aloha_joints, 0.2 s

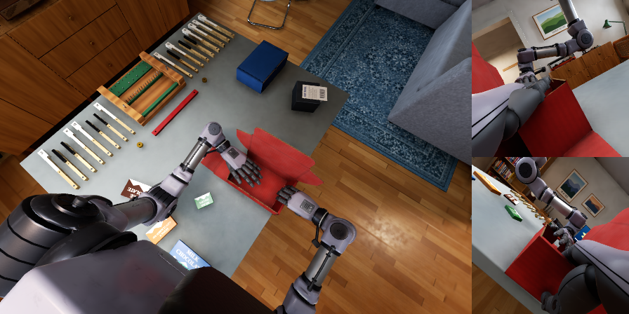R joints -7 5 114 65 -90 -78, 359 -104 785, 12 39 -91, 2 92 39, 17, tips 16 40 121, 23 71 125, 5 73 124, -13 74 121, -34 76 109. L joints 5 6 94 75 -106 -77, 348 103 768, -24 -47 -85, 7 86 -50, 29, tips 54 -104 74, 30 -143 97, 5 -153 102, -20 -145 97, -44 -122 86. Torso joints 598. Base. Camera 204 28 1523, 26 17 -95, 55 -84 0
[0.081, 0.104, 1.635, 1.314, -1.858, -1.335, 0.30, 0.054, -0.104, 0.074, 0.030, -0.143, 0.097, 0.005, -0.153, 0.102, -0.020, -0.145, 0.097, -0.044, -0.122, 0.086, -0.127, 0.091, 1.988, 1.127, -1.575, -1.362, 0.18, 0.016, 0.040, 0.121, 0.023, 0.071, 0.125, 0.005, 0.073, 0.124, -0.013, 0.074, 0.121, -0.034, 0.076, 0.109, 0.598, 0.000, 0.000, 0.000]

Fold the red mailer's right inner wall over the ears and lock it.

[0.081, 0.103, 1.616, 1.315, -1.854, -1.341, 0.30, 0.055, -0.104, 0.074, 0.030, -0.144, 0.097, 0.005, -0.153, 0.102, -0.020, -0.145, 0.097, -0.044, -0.126, 0.079, -0.186, 0.176, 1.975, 1.310, -1.410, -1.494, 0.02, 0.018, 0.060, 0.112, 0.022, 0.056, 0.121, 0.005, 0.065, 0.122, -0.013, 0.070, 0.120, -0.034, 0.073, 0.109, 0.598, 0.000, 0.000, 0.000]
